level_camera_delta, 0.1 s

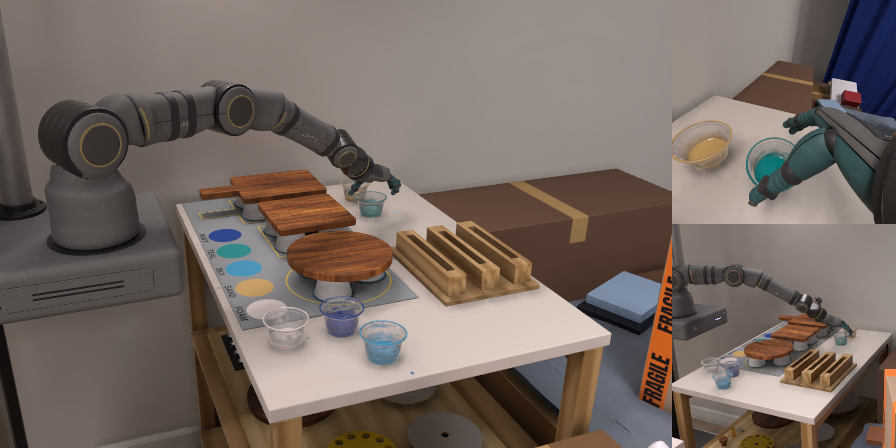R 87 555 1542, -13 80 58, 98 0 21, 81, tips 13 -10 103, 20 89 104, 5 90 105. Base. Camera 616, 0 38 92, 100 0 0

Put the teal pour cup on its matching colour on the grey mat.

R499525503500500500500t500500500i500500500m500499500 B500500500
